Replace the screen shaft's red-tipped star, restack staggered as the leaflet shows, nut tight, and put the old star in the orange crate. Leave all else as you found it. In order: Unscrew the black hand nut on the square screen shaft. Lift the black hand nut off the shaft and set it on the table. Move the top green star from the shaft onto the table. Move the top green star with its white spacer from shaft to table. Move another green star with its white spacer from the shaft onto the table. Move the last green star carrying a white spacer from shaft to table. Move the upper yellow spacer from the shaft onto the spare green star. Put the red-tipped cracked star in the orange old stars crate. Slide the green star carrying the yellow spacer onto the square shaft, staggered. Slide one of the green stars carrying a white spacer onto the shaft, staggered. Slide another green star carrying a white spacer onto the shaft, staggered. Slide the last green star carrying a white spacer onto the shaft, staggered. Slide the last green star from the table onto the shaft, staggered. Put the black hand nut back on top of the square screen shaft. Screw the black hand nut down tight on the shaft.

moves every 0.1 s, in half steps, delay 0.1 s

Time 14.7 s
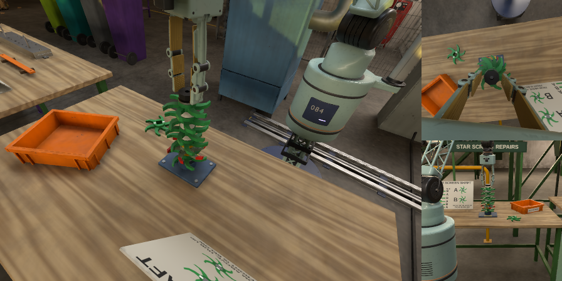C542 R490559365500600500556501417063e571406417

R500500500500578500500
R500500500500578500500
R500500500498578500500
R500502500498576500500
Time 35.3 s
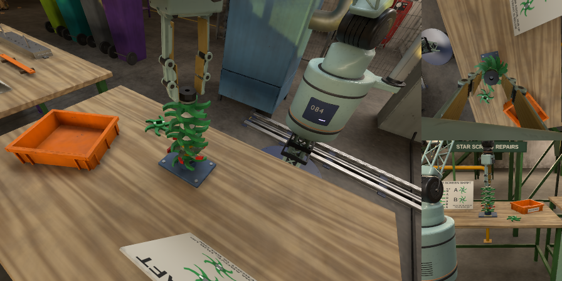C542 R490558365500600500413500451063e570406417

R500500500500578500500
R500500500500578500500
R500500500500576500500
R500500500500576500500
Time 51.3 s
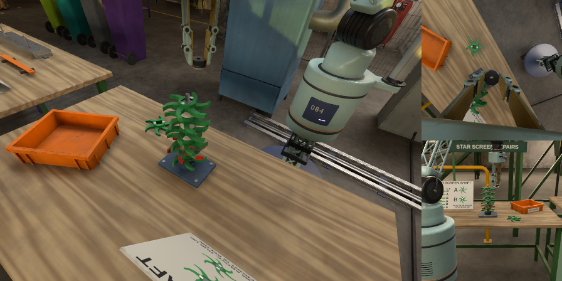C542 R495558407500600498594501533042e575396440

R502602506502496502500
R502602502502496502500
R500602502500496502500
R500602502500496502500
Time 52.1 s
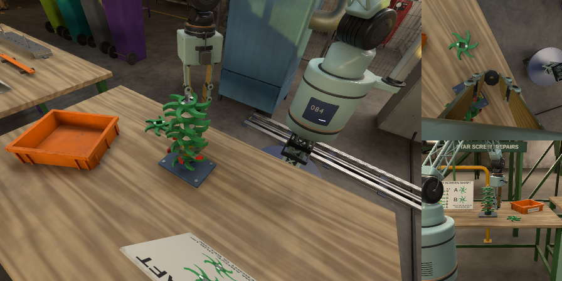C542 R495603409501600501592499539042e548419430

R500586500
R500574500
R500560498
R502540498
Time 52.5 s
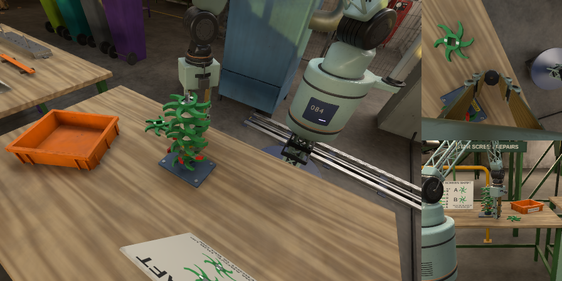C542 R495622410501600501592499539042e538430426

R500524500
R500510500
hold
R500504500
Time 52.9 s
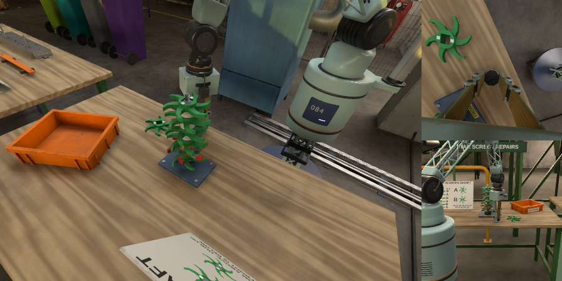C542 R495626409500600500592500539042e536432426

hold
R500500500
hold
hold
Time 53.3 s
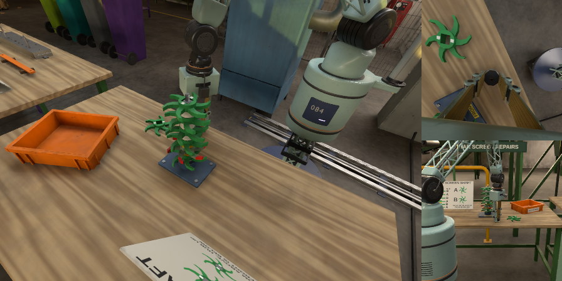C542 R495626409500600500592500539042e536432426

hold
hold
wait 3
R500500500500500500528
hold
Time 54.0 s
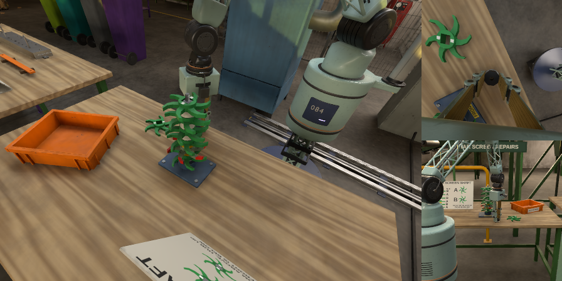C542 R495626409500600500592500539042e536432426

hold
hold
hold
hold
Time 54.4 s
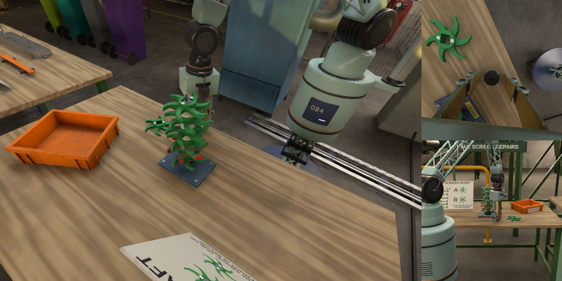C542 R495626409500600500592500539070e536432426

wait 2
R500476500
R500448500
R500420500
R500406498500498500500
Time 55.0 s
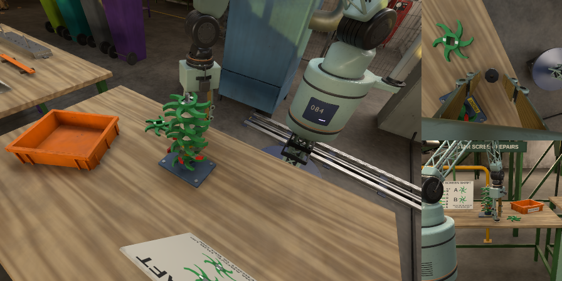C542 R495616409499600500592501539070e543424428

R500396498500496498500
R500394496500494498500
R498396496500494498500
R500394496500494498500
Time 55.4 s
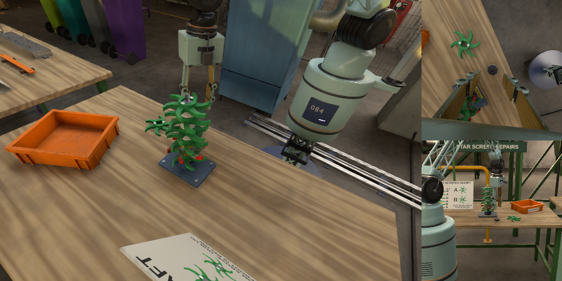C542 R495592409498600500590502543070e557410433

R500396496500494496500
R500396494502494496500
R498396494
R499398490500496498500
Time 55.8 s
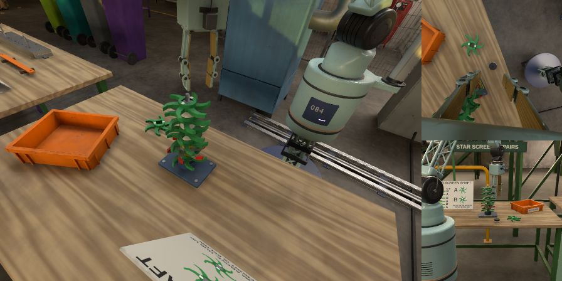C542 R495569408499600500589501546070e571399438

R496404474500492498500
R495416452500492496500
R489446423502494496500
R486474403502494498500
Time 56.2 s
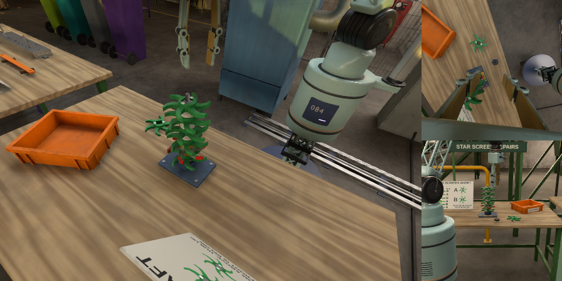C542 R494550398499600500586501551070e579394437

R487496393500494498500
R487502393498494500500
R487506395498494500500
R489516401498494500500
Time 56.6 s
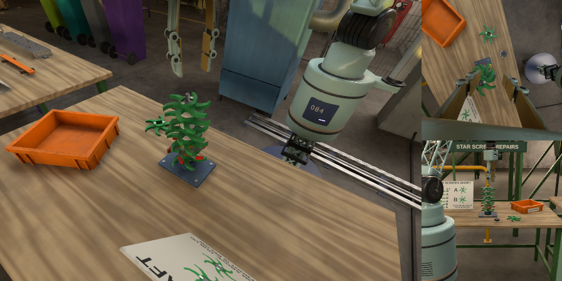C542 R491550374500600501584499555070e575400424

R492546433
R496572468
R497568490
R498546498
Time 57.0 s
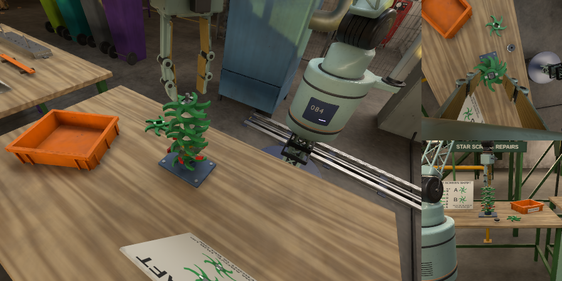C542 R490562365501600502583498556070e569408416

R500520502
hold
hold
R500500500498500500460
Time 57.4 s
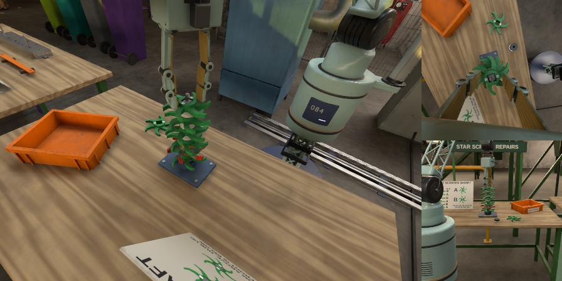C542 R490564365500600500583500556070e568408416

R500502498498500500460
R500502500500500500460
R500500500
R500500500500500500467
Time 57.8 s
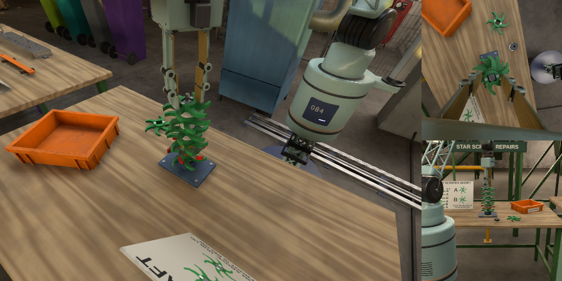C542 R490564365500600500583500556047e568408416

hold
hold
hold
R500476500
R500450500
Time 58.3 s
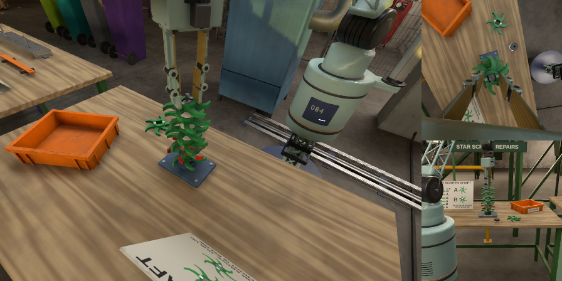C542 R490564365500600500583500556047e569407417

R500426500
R506424500
R534436502502498498500
R564456502
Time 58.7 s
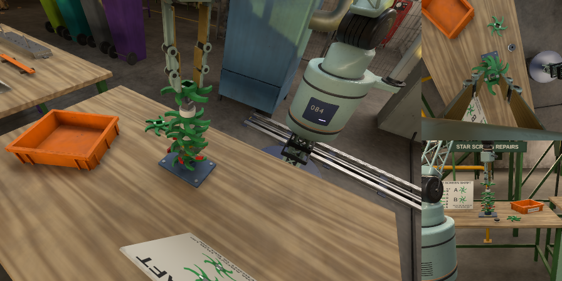C542 R491549365500600499583501556047e577401421

R588480504500496500500
R600494505500494498500
R600504505500494498500
R598514505502494496500
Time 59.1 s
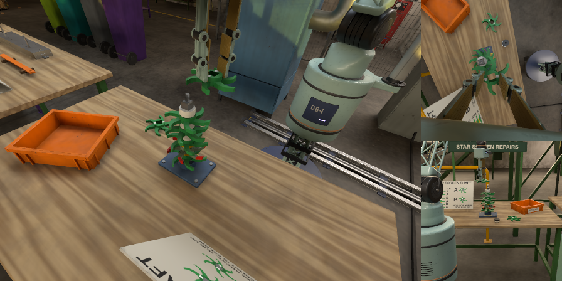C542 R511545366498600499581502559047e592392425

R588536504502494494500
R574560503500494494500
R552580503500494496500
R536590502
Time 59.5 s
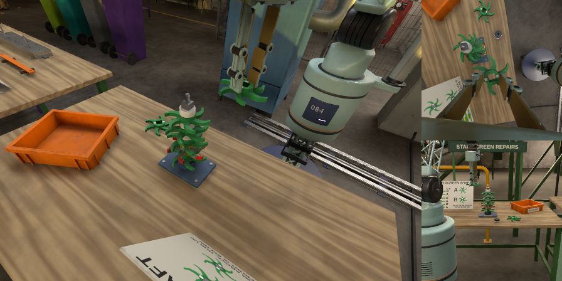C542 R529555367499600500578501563047e595391422

R526596502498496498500
R524598502498494498500
R524596502498494500500
R524596500500496500500
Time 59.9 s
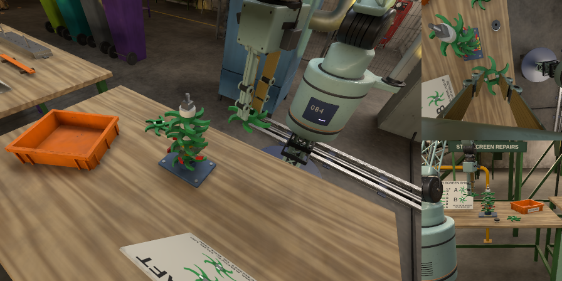C542 R535577367500600500575500566047e587399413

R524594502500496502500
R524596502498494502500
R522596501
R518594501498496500500
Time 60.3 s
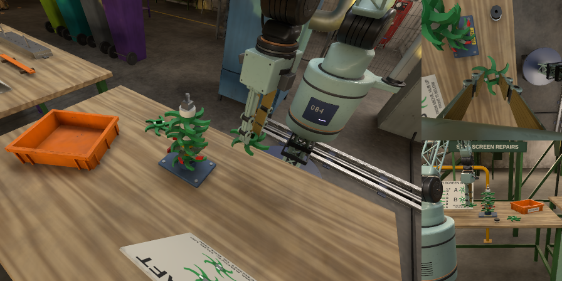C542 R540598367500600500573500568047e577410401

R514590501
R508582501
R502568500
R500556502
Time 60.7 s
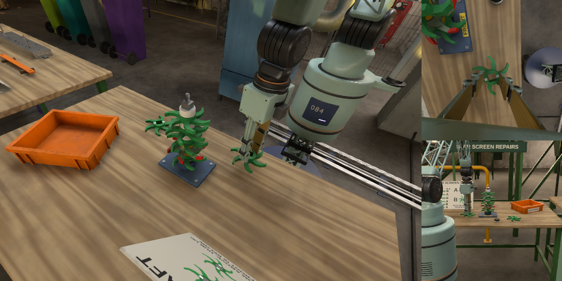C542 R542618367500600500572500569047e568422392

R500538502
R500524500
R502510500
hold
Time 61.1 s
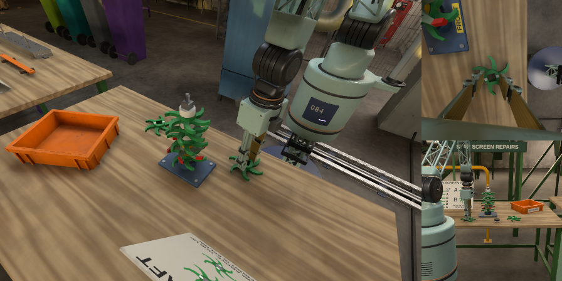C542 R542626368500600500572500569047e565427389

hold
R500500500
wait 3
R500500500500500500524
hold
hold
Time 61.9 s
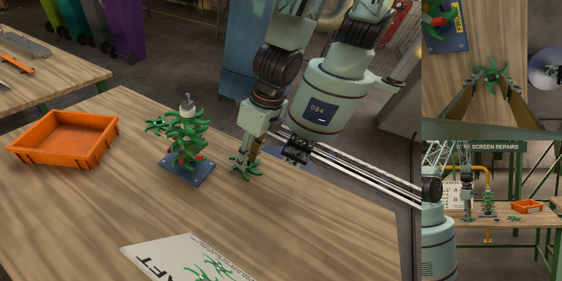C542 R542626368500600500572500569053e565427389

hold
hold
hold
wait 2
R500476500
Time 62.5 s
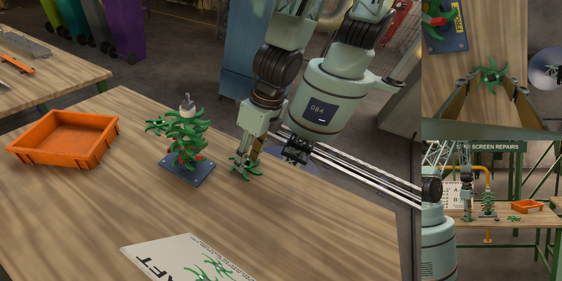C542 R542626368500600500572500569071e565427389

R498448500
R496422500
R490408499500502500500
R484400501502504498500
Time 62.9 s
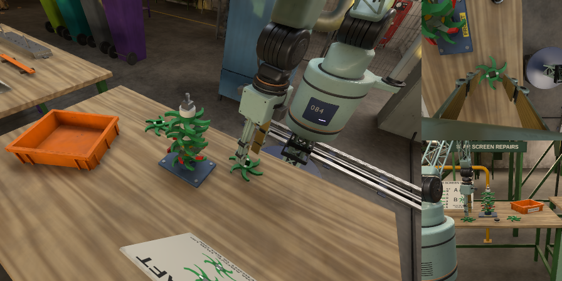C542 R541610367499600499572501569071e573415397

R478400499502504498500
R474402496502504498500
R476400500502506498500
R474400498500506500500
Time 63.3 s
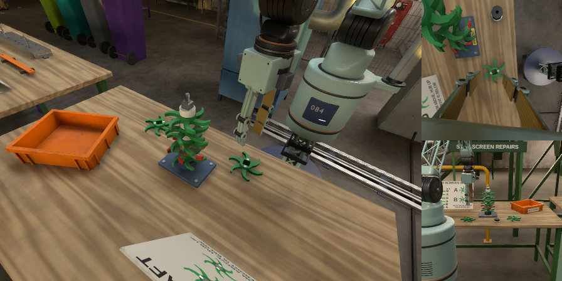C542 R536587367500600500575501566071e583403409

R474402498500506500500
R476400498502506498500
R474402498502504498500
R464406498502504498500
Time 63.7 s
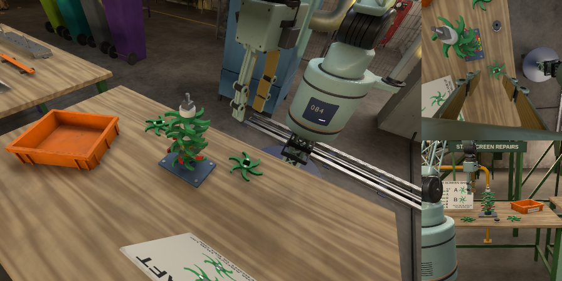C542 R531566367500600499577501564071e592394419

R450414499502506498500
R428438495502506500500
R410458494502506500500
R398480493500506500500
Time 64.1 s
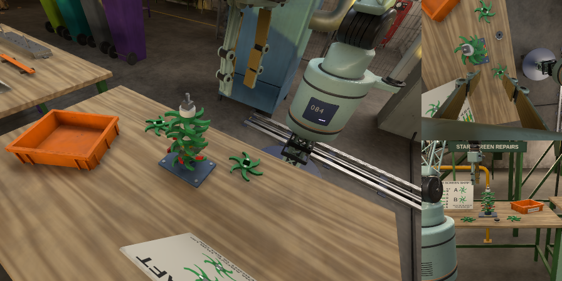C542 R516550366500600500580500560071e590393423

R394498495500506500500
R396506495500506502500
R402516493500506502500
R432548497
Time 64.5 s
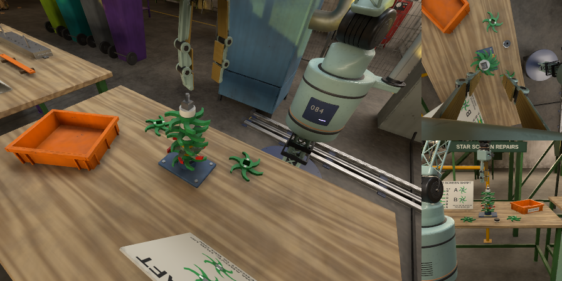C542 R494550365502600500582498557071e575402420

R464584500
R486596499
R496588500
R500568500
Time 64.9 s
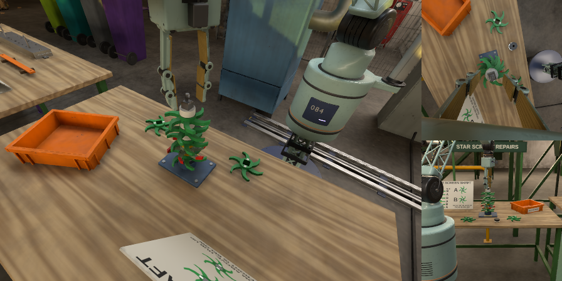C542 R490569365502600500583498556071e566411415

R500544500
R500520500
hold
hold
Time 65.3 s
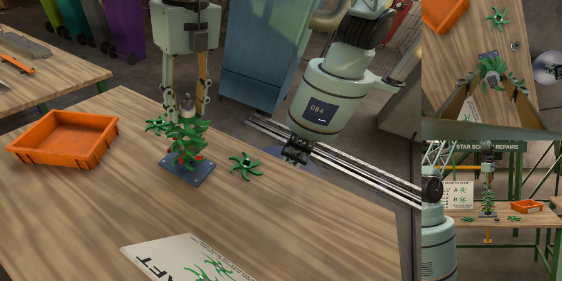C542 R490575365500600500583500556071e564413413

R500500502500500502460
R500502500500500500460
R500500500500500500460
R500500500500500500463
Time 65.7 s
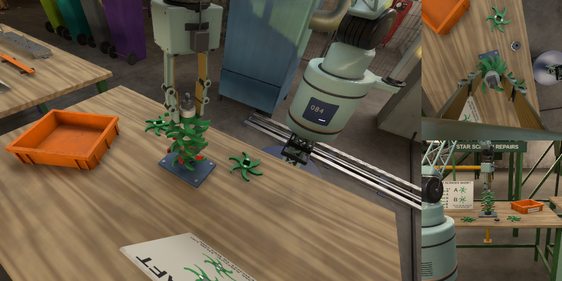C542 R490575365500600500583500556049e564412413

hold
hold
hold
hold
R500474500
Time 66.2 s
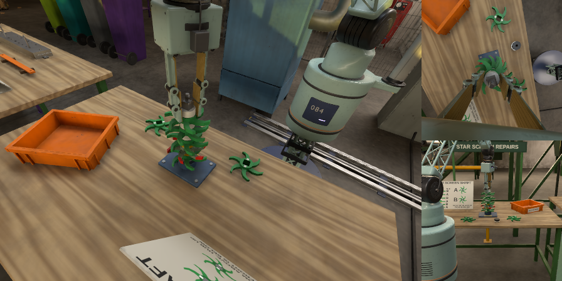C542 R490575365500600500583500556047e564412413

R500444500
R500422500
R498416500
R500410498
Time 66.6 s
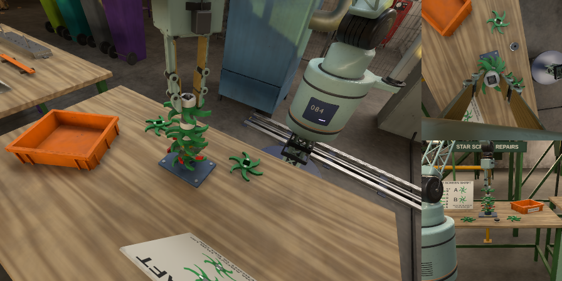C542 R490563365499600500583501556047e570406418

R506412494
R528436472502498498500
R554462449502494498500
R571486433502492500500
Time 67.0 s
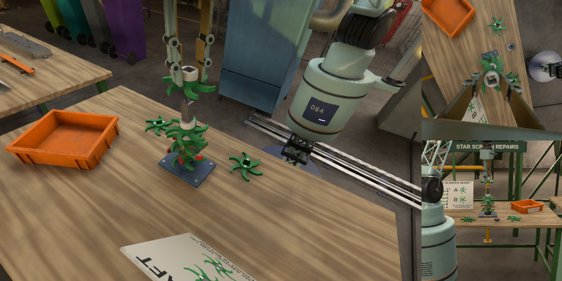C542 R494546361500600499582501557047e579401418

R577500429500492500500
R575522431498490498500
R568544436498490498500
R556568450498490498500
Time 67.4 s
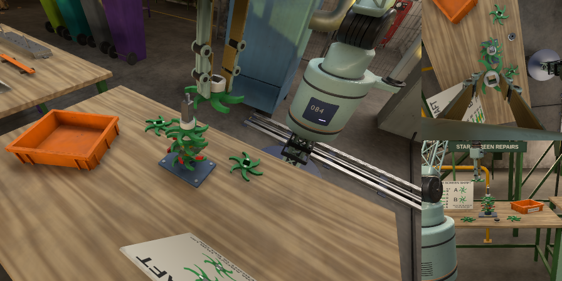C542 R510548346499600501578500563047e586401410

R543586461498490498500
R532598470496492498500
R526602476496492498500
R523602480496492498500
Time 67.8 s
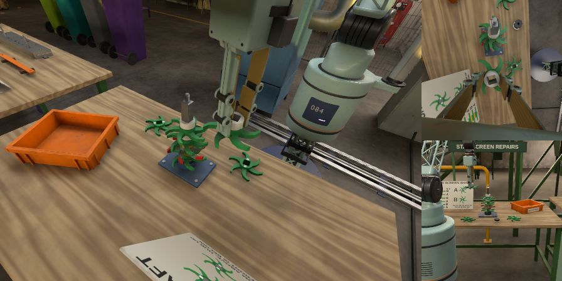C542 R519568337500600501573499568047e582408399

R524602478496492500500
R524602478498492502500
R526600478498492502500
R524600478498492500500
